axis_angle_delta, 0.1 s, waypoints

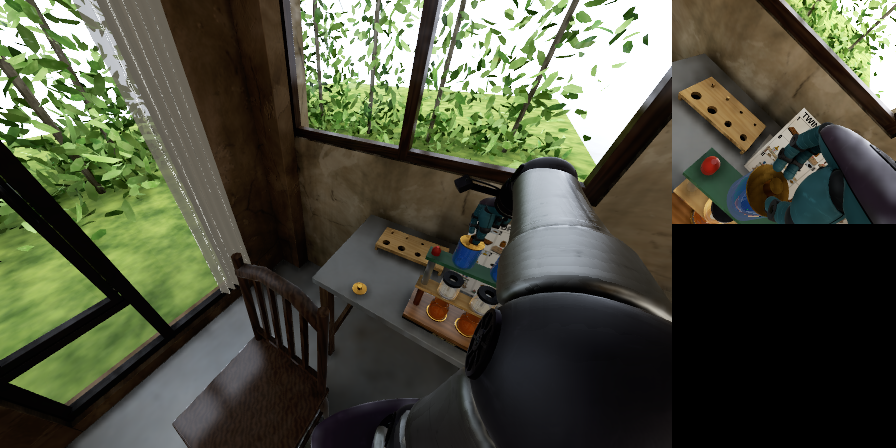R 400 -272 1157, 0 0 -100, 85 -53 0, 26, tips 16 26 124, 24 68 125, 7 68 125, -10 41 57, -22 41 52. Base. Camera 26 141 1529, 78 -11 -62, -14 -99 0

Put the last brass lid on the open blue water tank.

position: 0.5 0.8 2.4; rotation: 0.73 0.36 0.58 0.6; gripper: 3.0; thumb: -0.1 -0.2 0.0; index: 0.0 0.1 0.0; middle: 0.0 0.1 0.0; ring: 0.0 -0.1 0.5; little: 0.1 -0.3 0.4
base: 0.0 0.0 0.0
